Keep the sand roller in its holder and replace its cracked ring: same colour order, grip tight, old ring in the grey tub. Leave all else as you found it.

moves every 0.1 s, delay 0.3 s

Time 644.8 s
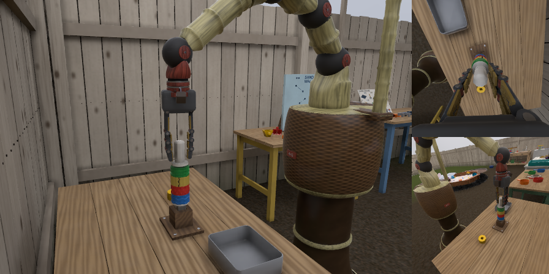C513 R482558456500600500403500478043e556432508

hold
hold
hold
hold
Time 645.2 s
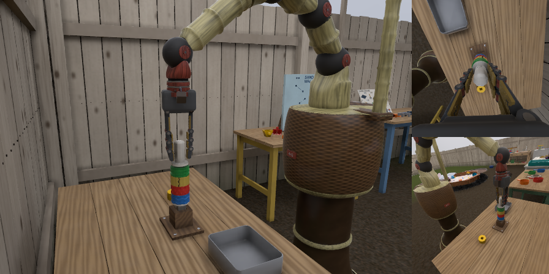C513 R482558457500600500403500477032e556432508

R501498501500496500490
R501498501500477500500
R501498501499457500500
R501498501499448500500
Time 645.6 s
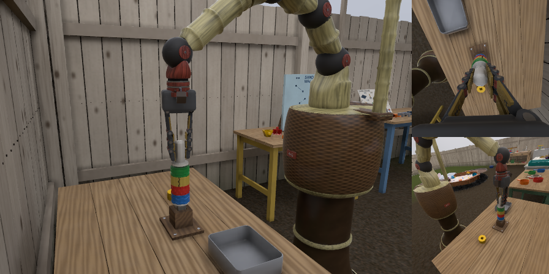C513 R482558457501600500403501477030e556432508

R500498501499446500500
R500498501499446500500
R501498501499446500500
R501498501499445500500
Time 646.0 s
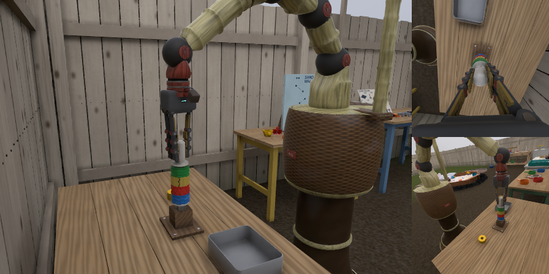C513 R482558457501600500434501425030e556432508

R501498501499445500500
R501498501499446500500
R501498501499446500500
R501498501499446500500
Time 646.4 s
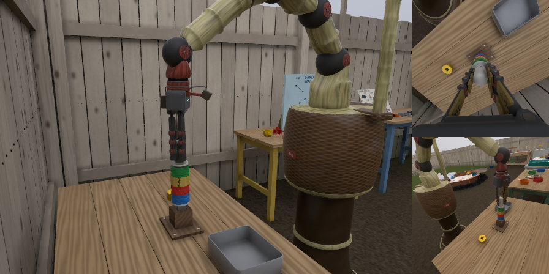C513 R482558457501600501510501400030e556432507

R501498501499446499500
R501498501499445499500
R501498501499445499500
R501498501499446499500
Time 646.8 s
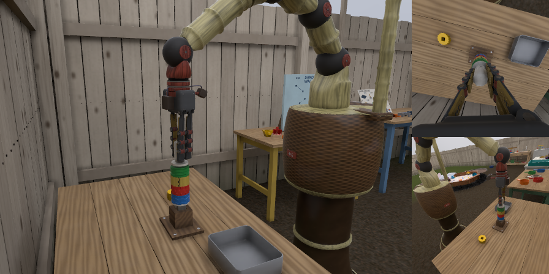C513 R482557457500600501572501430030e556432507

R501498501499446499500
R501498501499446499500
R501498502499446499500
R501498502499445499500
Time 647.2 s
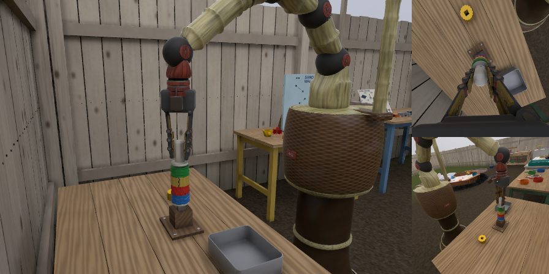C513 R482557457500600501600500504030e556432507

R502498501499445500500
R502498501500446500500
R501498501500446500500
R501498501499446499500
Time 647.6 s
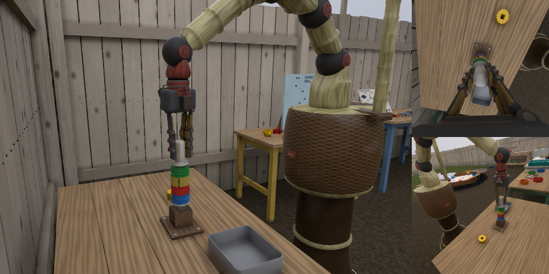C513 R482557457500600500558500581030e556431508

R501498502499449500513
R501498502499468500500
R501498501500488500500
hold
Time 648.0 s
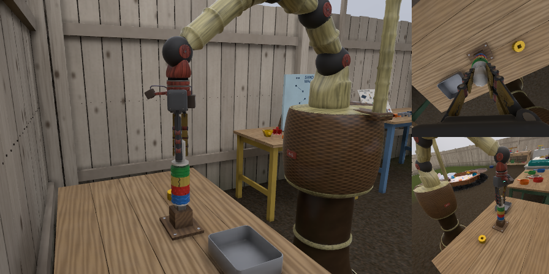C513 R482557456500600500483500599030e556431508

hold
hold
R501498502499504500500
R501498502499523500500
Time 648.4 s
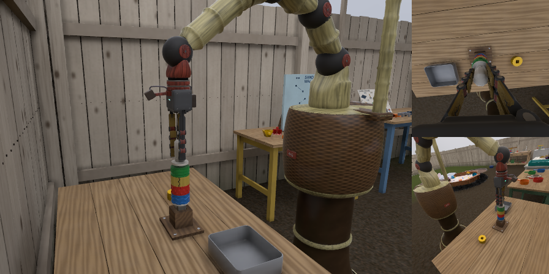C513 R482557456500600500464500593035e556432507

R501498502500543500500
R501498501500552500500
R501498501500554500500
R501498501500554500500
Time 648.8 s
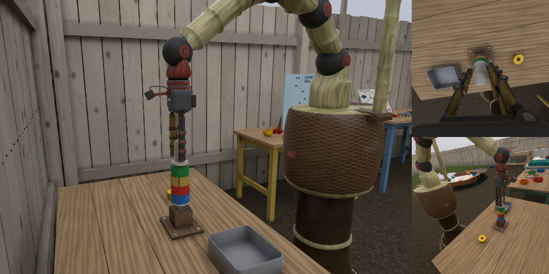C513 R482557457500600500477501597043e556431508

R500498502500554500500
R500498502500554499500
R501498501500555499500
R501498501500555500500
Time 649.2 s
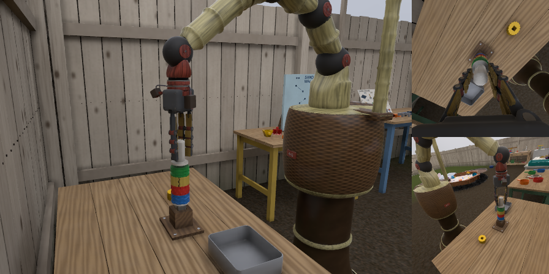C513 R482557456500600500561500579043e556431508

R501498501501554500500
R501498502501554500500
R501498501500554500500
R501498501500554500500
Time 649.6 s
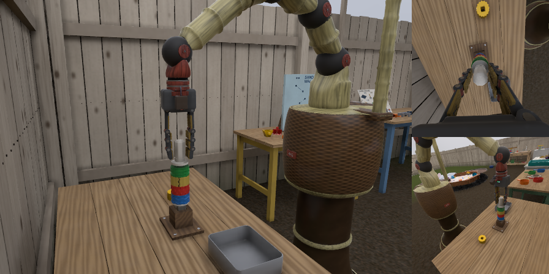C513 R482557457500600500600500510043e556431508

R500498502500554500500
R500498502500554500500
R501498502500554500500
R501498501500555500500
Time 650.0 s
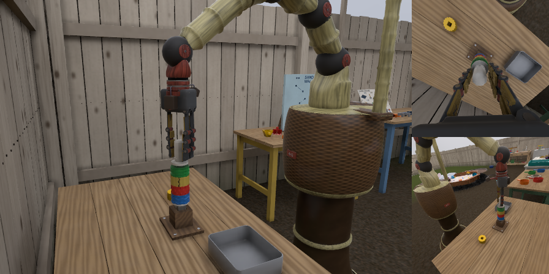C513 R482557456501600500576500435043e556432508

R501498501500555500500
R501498501500554500500
R501498502500554500500
R501498502500554500500
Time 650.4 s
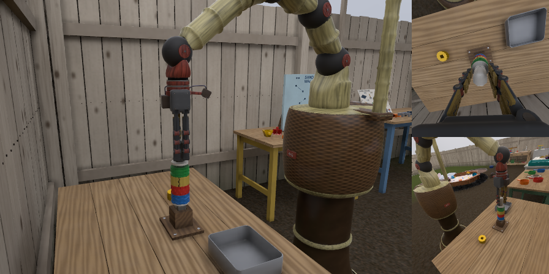C513 R482557457501600500516500401043e556431508

R501498501500554500500
R501498501500554500500
R501498501500551500500
R501498502500532500500
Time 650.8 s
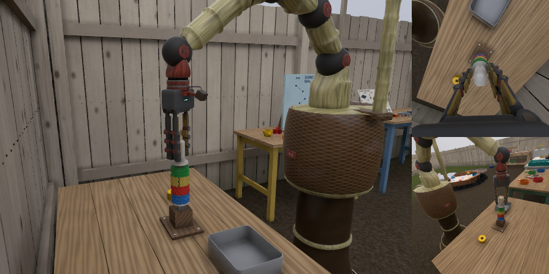C513 R482557457501600500439500420043e556431508

hold
hold
R501498501500500500476
hold
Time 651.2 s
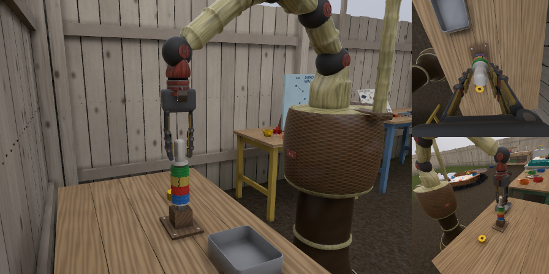C513 R482557457501600500403501477043e556431508

hold
hold
hold
hold
hold
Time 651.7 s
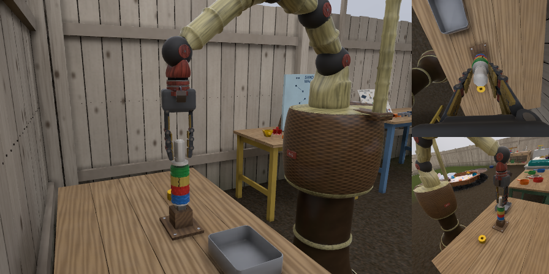C513 R482557457501600500403501477037e556431508

hold
hold
hold
R501498501500478500500
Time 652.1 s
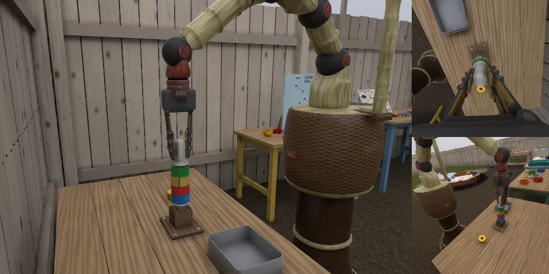C513 R482557457501600500403501477030e556431508

R501498501499455500500
R501498501499446500500
R500498502499446500500
R500498501499446500500
